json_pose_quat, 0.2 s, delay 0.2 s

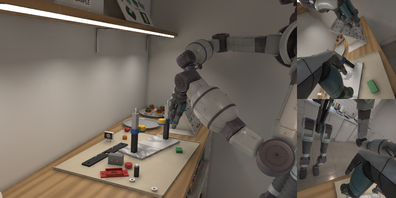R 475 -17 1033, 0 0 -100, -69 72 0, 17, tips 22 32 153, 23 84 154, 9 54 92. L 560 197 968, 19 5 -98, -38 92 -3, 28, tips 21 -24 153, 22 -91 155, 8 -54 92. Base. Camera 303 1468 1327, 28 -94 -19, -95 -30 5
{"right": {"position": [0.475, -0.017, 1.033], "rotation": [0.002, -0.375, 0.927, -0.002], "gripper": 0.017, "thumb": [0.022, 0.032, 0.153], "index": [0.023, 0.084, 0.154], "middle": [0.009, 0.054, 0.092]}, "left": {"position": [0.560, 0.197, 0.968], "rotation": [0.101, -0.196, 0.975, 0.007], "gripper": 0.028, "thumb": [0.021, -0.024, 0.153], "index": [0.022, -0.091, 0.155], "middle": [0.008, -0.054, 0.092]}, "base": [0.000, 0.000, 0.000]}

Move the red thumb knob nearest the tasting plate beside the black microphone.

{"right": {"position": [0.476, -0.017, 1.032], "rotation": [0.002, -0.375, 0.927, -0.001], "index": [0.023, 0.085, 0.154]}, "left": {"position": [0.662, 0.191, 0.966], "rotation": [0.014, -0.295, 0.955, -0.014], "gripper": 0.019, "thumb": [0.022, -0.032, 0.152], "index": [0.023, -0.082, 0.153], "middle": [0.009, -0.054, 0.091]}}
